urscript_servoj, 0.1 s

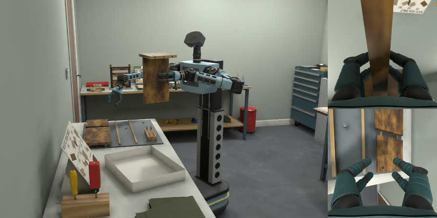R joints 62 66 -65 88 82 -53 37, 615 -355 180, 55 23 -80, 81 -37 45, 45, tips 19 -31 131, 19 30 131, -19 31 131, -19 -30 131. L joints 52 77 -42 125 18 -37 -22, 598 272 459, 99 -17 0, 17 99 0, 8, tips 19 9 130, 19 -16 130, -19 -16 130, -19 9 131. Torso joints 732. Base. Camera 1743 1926 759, -56 -79 -24, -81 58 0
servoj([1.0855, 1.1601, -1.1290, 1.5321, 1.4288, -0.9165, 0.6381]) # right
rq_move(153) # right
set_thumb([0.019, -0.031, 0.131]) # right
set_index([0.019, 0.030, 0.131]) # right
set_middle([-0.019, 0.031, 0.131]) # right
set_ring([-0.019, -0.030, 0.131]) # right
servoj([0.9138, 1.3440, -0.7323, 2.1869, 0.3122, -0.6469, -0.3921]) # left
rq_move(236) # left
set_thumb([0.019, 0.009, 0.130]) # left
set_index([0.019, -0.016, 0.130]) # left
set_middle([-0.019, -0.016, 0.130]) # left
set_ring([-0.019, 0.009, 0.131]) # left
set_torso([0.732])
set_base([0.000, 0.000, 0.0000])

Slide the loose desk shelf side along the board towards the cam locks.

servoj([1.0557, 1.2424, -1.1284, 1.6346, 1.4051, -0.8912, 0.7272]) # right
set_thumb([0.019, -0.030, 0.130]) # right
set_index([0.019, 0.031, 0.131]) # right
set_ring([-0.019, -0.030, 0.130]) # right
servoj([0.9129, 1.3437, -0.7297, 2.1899, 0.3046, -0.6486, -0.3879]) # left
rq_move(255) # left
set_thumb([0.018, -0.023, 0.107]) # left
set_index([0.019, 0.031, 0.089]) # left
set_middle([-0.018, 0.030, 0.093]) # left
set_ring([-0.018, -0.035, 0.090]) # left
set_base([0.002, -0.014, 0.0296])
